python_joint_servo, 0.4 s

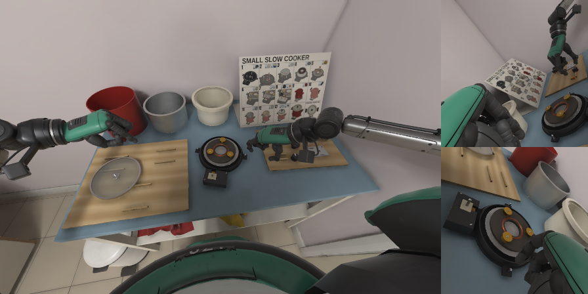R joints 40 85 -55 131 80 -39 -8, 372 -202 94, 3 3 -100, 62 78 4, 36, tips 15 13 115, 15 83 119, 6 44 73, -10 40 66, -22 39 59. L joints 4 48 5 114 111 -67 -58, 418 191 189, 18 -54 -82, -26 78 -57, 0, tips 21 -44 80, 18 -48 124, 6 -43 74, -10 -40 66, -22 -39 60. Torso joints 313. Base. Head -9 48. Camera 102 -12 513, 61 -10 -79, -16 -99 1
right.servo_j([0.696, 1.486, -0.963, 2.286, 1.392, -0.689, -0.142])
right.gripper.move(0.036)
right.move_thumb(0.015, 0.013, 0.115)
right.move_index(0.015, 0.083, 0.119)
right.move_middle(0.006, 0.044, 0.073)
right.move_ring(-0.010, 0.040, 0.066)
right.move_little(-0.022, 0.039, 0.059)
left.servo_j([0.075, 0.841, 0.095, 1.984, 1.936, -1.175, -1.008])
left.gripper.move(0.000)
left.move_thumb(0.021, -0.044, 0.080)
left.move_index(0.018, -0.048, 0.124)
left.move_middle(0.006, -0.043, 0.074)
left.move_ring(-0.010, -0.040, 0.066)
left.move_little(-0.022, -0.039, 0.060)
torso.move(0.313)
base.move(0.000, 0.000, 0.000)
head.move(-0.158, 0.846)

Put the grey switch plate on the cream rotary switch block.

right.servo_j([0.650, 1.704, -0.981, 2.218, 1.444, -0.528, -0.028])
right.gripper.move(0.038)
right.move_thumb(0.015, 0.011, 0.114)
right.move_index(0.015, 0.083, 0.115)
right.move_middle(0.006, 0.044, 0.075)
right.move_ring(-0.010, 0.040, 0.067)
right.move_little(-0.022, 0.039, 0.060)
left.servo_j([0.075, 0.841, 0.095, 1.985, 1.935, -1.175, -1.007])
left.move_index(0.017, -0.047, 0.124)
left.move_middle(0.007, -0.043, 0.074)
base.move(0.000, 0.000, -0.001)
